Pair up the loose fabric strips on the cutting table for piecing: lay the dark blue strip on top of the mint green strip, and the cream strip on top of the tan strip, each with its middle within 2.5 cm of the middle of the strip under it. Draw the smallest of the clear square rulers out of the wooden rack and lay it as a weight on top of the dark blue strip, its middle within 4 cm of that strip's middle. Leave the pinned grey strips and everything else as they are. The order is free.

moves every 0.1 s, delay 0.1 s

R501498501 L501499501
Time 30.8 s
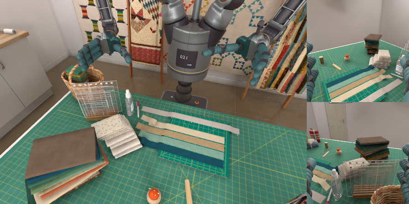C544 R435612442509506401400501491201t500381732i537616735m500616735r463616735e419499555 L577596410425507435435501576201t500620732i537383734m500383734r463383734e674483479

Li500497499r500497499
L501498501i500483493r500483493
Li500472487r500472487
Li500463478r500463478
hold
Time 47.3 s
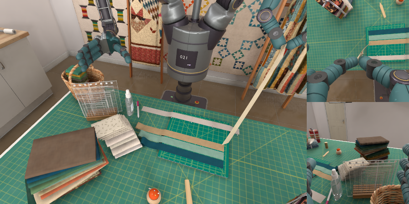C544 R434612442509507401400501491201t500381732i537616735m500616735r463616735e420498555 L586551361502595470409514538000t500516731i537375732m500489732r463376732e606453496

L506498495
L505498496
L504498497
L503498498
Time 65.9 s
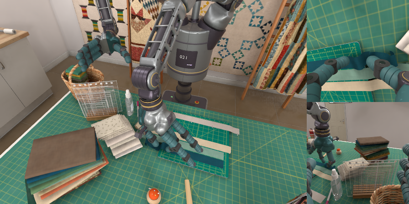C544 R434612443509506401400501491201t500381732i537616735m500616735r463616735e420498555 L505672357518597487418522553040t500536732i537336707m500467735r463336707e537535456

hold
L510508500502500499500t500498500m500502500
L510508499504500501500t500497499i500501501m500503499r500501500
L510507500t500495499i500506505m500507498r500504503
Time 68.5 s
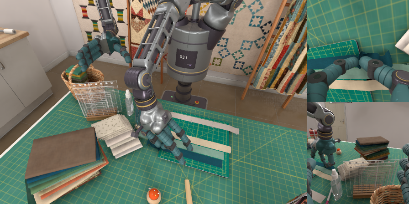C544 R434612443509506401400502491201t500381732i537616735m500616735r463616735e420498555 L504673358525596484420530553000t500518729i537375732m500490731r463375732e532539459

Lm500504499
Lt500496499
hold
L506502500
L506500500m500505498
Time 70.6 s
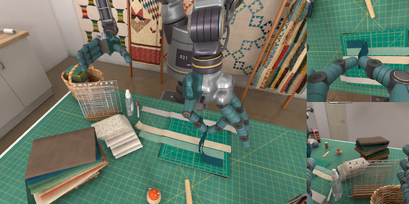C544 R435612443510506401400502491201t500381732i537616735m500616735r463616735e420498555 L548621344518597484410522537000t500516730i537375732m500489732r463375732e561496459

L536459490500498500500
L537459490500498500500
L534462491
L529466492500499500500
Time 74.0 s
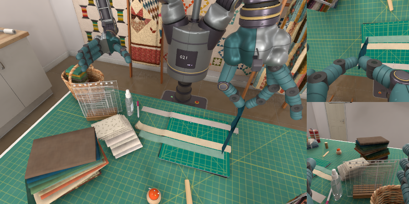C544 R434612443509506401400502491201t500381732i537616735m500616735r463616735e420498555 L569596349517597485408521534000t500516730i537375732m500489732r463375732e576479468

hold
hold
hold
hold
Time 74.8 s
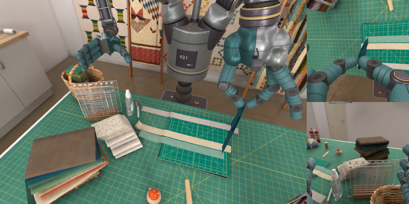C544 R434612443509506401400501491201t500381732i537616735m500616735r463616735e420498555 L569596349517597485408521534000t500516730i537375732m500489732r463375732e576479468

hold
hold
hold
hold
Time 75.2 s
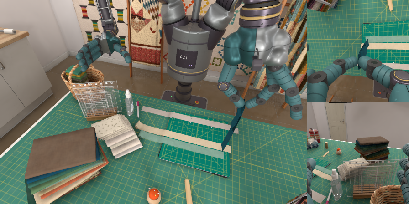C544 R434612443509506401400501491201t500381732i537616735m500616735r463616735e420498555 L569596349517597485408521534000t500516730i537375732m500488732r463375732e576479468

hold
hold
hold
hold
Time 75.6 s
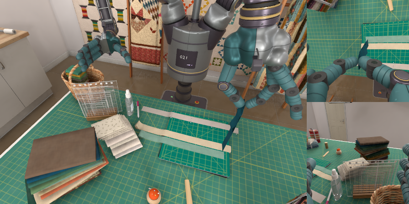C544 R434612443509506401400502491201t500381732i537616735m500616735r463616735e420498555 L569596349517597485408521534000t500516730i537375732m500488732r463375732e576479468

hold
hold
hold
hold
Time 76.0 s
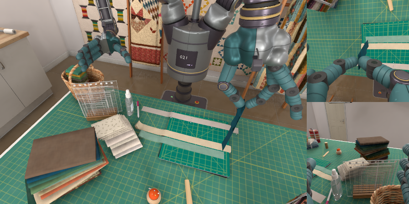C544 R434612443509506401400501491201t500381732i537616735m500616735r463616735e420498555 L569596349517597485408521534000t500516730i537375732m500488732r463375732e576479468

hold
hold
hold
hold
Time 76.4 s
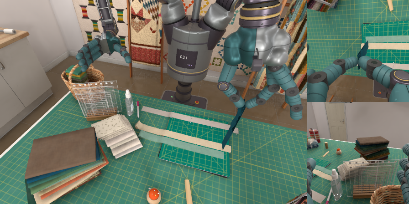C544 R434612443509506401400502491201t500381732i537616735m500616735r463616735e420498555 L569596349517597485408521534000t500516730i537375732m500488732r463375732e576479468

hold
hold
hold
hold
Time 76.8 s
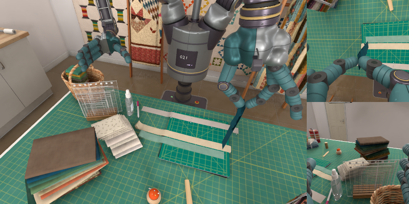C544 R434612443509506401400502491201t500381732i537616735m500616735r463616735e420498555 L569596349517597485408521534000t500516730i537375732m500488732r463375732e576479468

L501500502
L499502502
L497506502
L496509503
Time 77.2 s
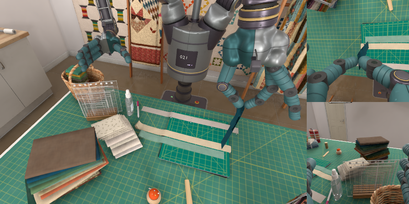C544 R434612443509506401400501491201t500381732i537616735m500616735r463616735e420498555 L568597349517597485408521534000t500516730i537375732m500488732r463375732e575479468

L494512503
L492514504
L490515505
L489516505
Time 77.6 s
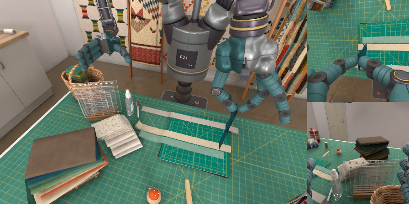C544 R434612442509506401400501491201t500381732i537616735m500616735r463616735e420498555 L565603350517597485408521534000t500516730i537375732m500488732r463375732e573480467

L485517506
L482520507
L477522509
L474525510
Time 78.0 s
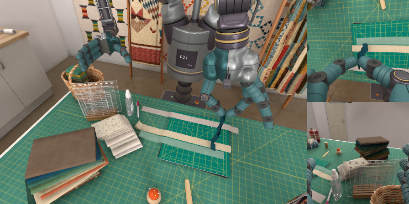C544 R434612443509506401400501491201t500381732i537616735m500616735r463616735e420498555 L557612353517597485408521534000t500516730i537375732m500489732r463375732e568483467

L470529511
L468531511
L465531512
L465531513
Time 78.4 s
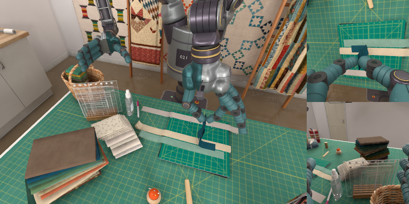C544 R434612442509507401400501491201t500381732i537616735m500616735r463616735e420498555 L541627358518597485408522534000t500516730i537375732m500489732r463375732e556491466

L466532513
L466532512
L465532512
L465531512
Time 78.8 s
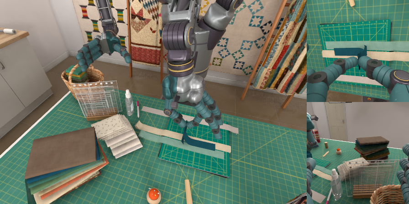C544 R434612443509507401400501491201t500381732i537616735m500616735r463616735e420498555 L527640362518597485408522534000t500516730i537375732m500489732r463375732e548498466

L465532512
L466531511
L468529511
L471526511
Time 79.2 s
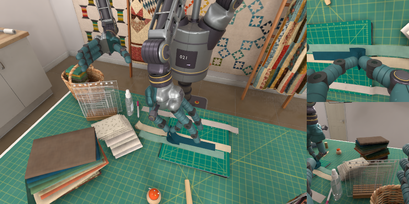C544 R434612443509507401400501491201t500381732i537616735m500616735r463616735e420498555 L510656368518597486409522534000t500516730i537375732m500489732r463375732e536513467

L475523510
L479519508
L483514506499500502500
L488511505
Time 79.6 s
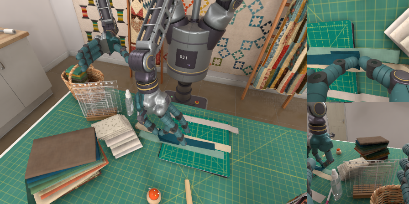C544 R434612443509507401400501491201t500381732i537616735m500616735r463616735e420498555 L500666371518597485408522534000t500516730i537375732m500489732r463375732e530521468

L493507503
L497503502
L499500502
hold
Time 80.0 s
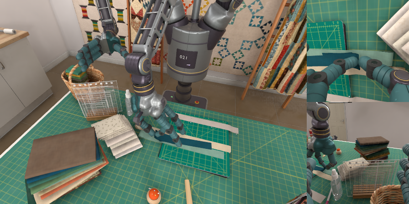C544 R434612443509506401400501491201t500381732i537616735m500616735r463616735e420498555 L497669372517597485408521534000t500516730i537375732m500489732r463375732e529523468

hold
hold
hold
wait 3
L504496500
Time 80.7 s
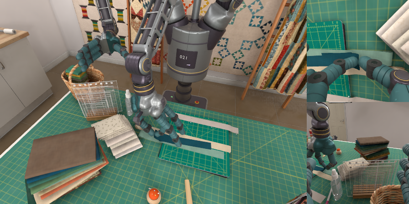C544 R434612443509506401400502491201t500381732i537616735m500616735r463616735e420498555 L497668372517597485408521534000t500516730i537375732m500489732r463375732e529523468

L507494500
L511490499
L514485498
L520479497
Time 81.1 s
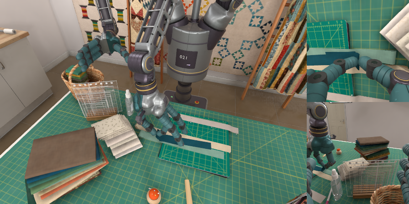C544 R434612442509506401400502491201t500381732i537616735m500616735r463616735e420498555 L501665371517597484408521534000t500516730i537375732m500489732r463375732e531519468

L525476497
L530471496
L533468495
L536465494
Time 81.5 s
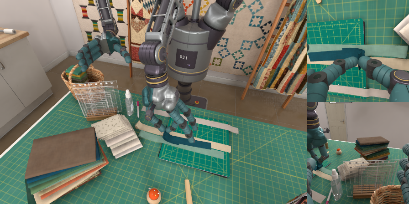C544 R434612443510506401400502491201t500381732i537616735m500616735r463616735e420498555 L513654369516597484408521534000t500516730i537375732m500489732r463375732e538507469

L538464494
L538464493
L538464493
L538464494
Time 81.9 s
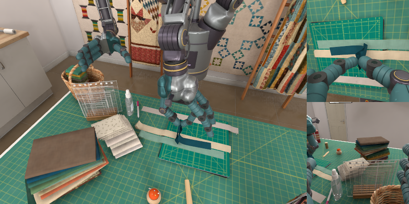C544 R434612443510506401400502491201t500381732i537616735m500616735r463616735e420498555 L528639366516597484408520534000t500516730i537375732m500489732r463375732e549494470

L538463494
L539463493
L539464494
L537465494
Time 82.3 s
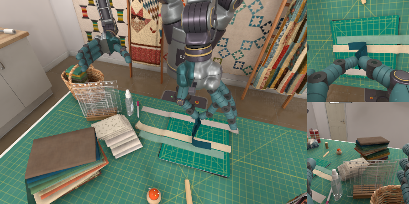C544 R434612443510506401400502491201t500381732i537616735m500616735r463616735e420498555 L543625363516597484408520534000t500516730i537375732m500489732r463375732e557486471

L535466494
L531470495
L525474495
L518479496
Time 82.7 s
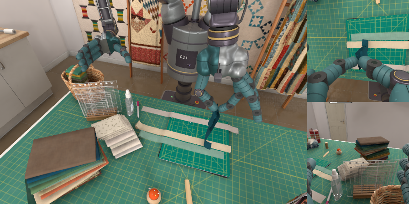C544 R435612443509506401400501491201t500381732i537616735m500616735r463616735e420498555 L556612361516597484408520534000t500516730i537375732m500489732r463375732e567478473

L514483497
L511487497
L509490495
L507493493
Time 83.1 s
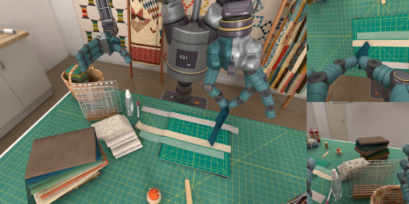C544 R434612442509506401400502491201t500381732i537616735m500616735r463616735e420498555 L562605359516597484408521534000t500516730i537375732m500489732r463375732e571476473

L506496492
L505497492
L504497492
L503497492
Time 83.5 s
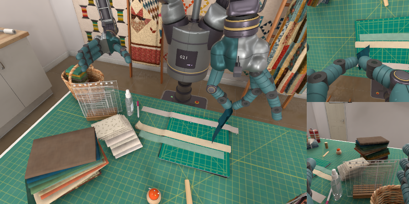C544 R434612442509506401400501491201t500381732i537616735m500616735r463616735e420498555 L564604354517597485408521534000t500516730i537375732m500489732r463375732e572478470

L503498492
L504499492
L503498493
L502498496
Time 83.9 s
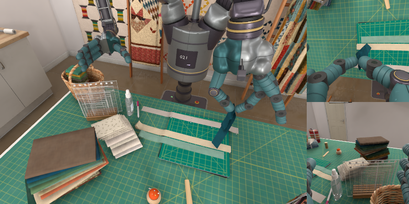C544 R434612443509506401400501491201t500381732i537616735m500616735r463616735e420498555 L564604351517597485408521534000t500516730i537375732m500489732r463375732e572480468

L502498498
L502498500
hold
hold
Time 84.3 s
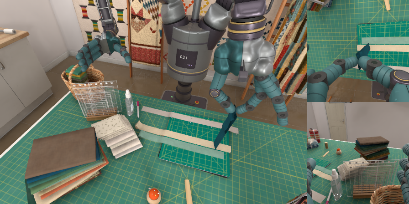C544 R434612443509506401400501491201t500381732i537616735m500616735r463616735e420498555 L564604350517597485408521534000t500516730i537375732m500489732r463375732e572481467

hold
hold
hold
hold
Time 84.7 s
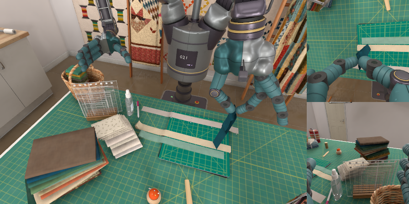C544 R434612442509506401400502491201t500381732i537616735m500616735r463616735e420498555 L564604350517597485408521534000t500516730i537375732m500489732r463375732e572481467

hold
hold
hold
hold
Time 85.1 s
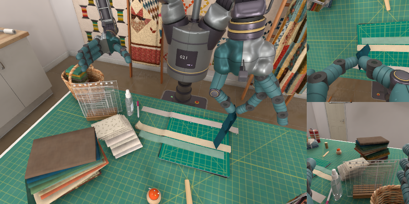C544 R434612443509506401400502491201t500381732i537616735m500616735r463616735e420498555 L564604350517597484408521534000t500516730i537375732m500489732r463375732e572481467

hold
hold
hold
hold
hold
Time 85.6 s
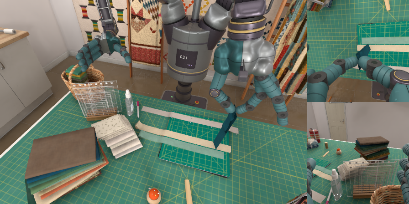C544 R434612443509506401400502491201t500381732i537616735m500616735r463616735e420498555 L564604350517597484408521534000t500516730i537375732m500489732r463375732e572481467

hold
hold
hold
hold
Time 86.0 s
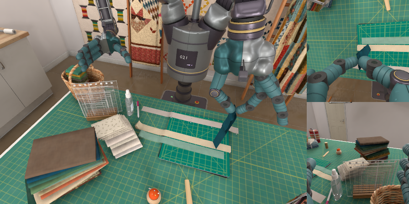C544 R434612443509506401400502491201t500381732i537616735m500616735r463616735e420498555 L564604350517597484408521534000t500516730i537375732m500489732r463375732e572481467

hold
hold
hold
hold
hold
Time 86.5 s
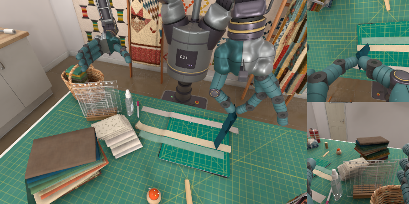C544 R434612443509506401400502491201t500381732i537616735m500616735r463616735e420498555 L564604350517597484408521534000t500516730i537375732m500489732r463375732e572481467

hold
hold
hold
hold
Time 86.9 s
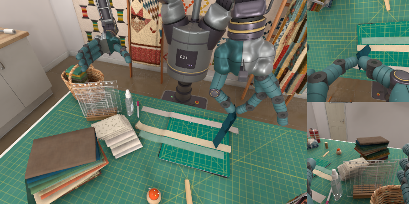C544 R434612443509506401400502491201t500381732i537616735m500616735r463616735e420498555 L564604350517597484408521534000t500516730i537375732m500489732r463375732e572481467

hold
hold
hold
hold
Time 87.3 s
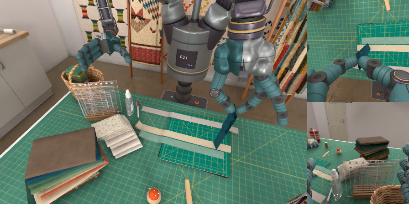C544 R434612443509506401400501491201t500381732i537616735m500616735r463616735e420498555 L564604350517597484408521534000t500516730i537375732m500489732r463375732e572481467

hold
hold
hold
hold
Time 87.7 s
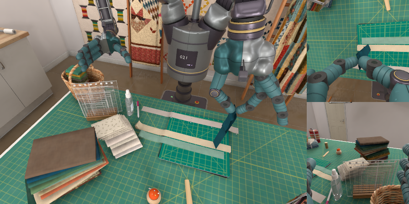C544 R434612443509506401400501491201t500381732i537616735m500616735r463616735e420498555 L564604350517597484408521534000t500516730i537375732m500489732r463375732e572481467

hold
hold
hold
hold
